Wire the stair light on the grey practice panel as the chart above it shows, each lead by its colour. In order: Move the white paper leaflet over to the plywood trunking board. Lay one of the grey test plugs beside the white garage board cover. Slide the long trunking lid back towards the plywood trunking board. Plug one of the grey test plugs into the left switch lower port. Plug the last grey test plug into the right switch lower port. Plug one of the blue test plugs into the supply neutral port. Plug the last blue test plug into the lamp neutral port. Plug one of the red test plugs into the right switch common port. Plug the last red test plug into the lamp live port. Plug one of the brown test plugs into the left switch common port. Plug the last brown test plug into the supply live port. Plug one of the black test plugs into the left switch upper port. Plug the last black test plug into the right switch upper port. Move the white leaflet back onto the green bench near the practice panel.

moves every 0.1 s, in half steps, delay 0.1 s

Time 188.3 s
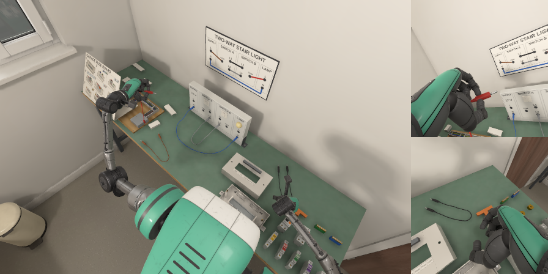C554 R594742338483586548596526489014t518527607i517568608m506544574r490540566l479539559e616711243 L442669436544576547481559422002t518466606i519444608m507455562r489457556l478458551e405719352

hold
hold
hold
hold
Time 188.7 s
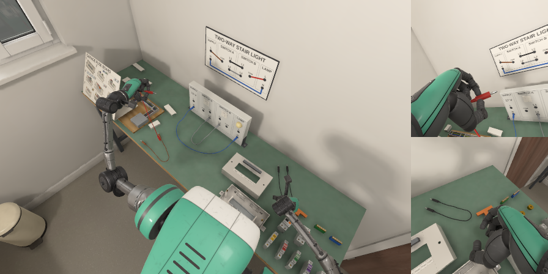C554 R594742338483586548596526489014t518527607i517568608m506544574r490540566l479539559e616711243 L442669436544576547481559422002t518466606i519444608m507455562r489457556l478458551e405719352

hold
hold
hold
hold
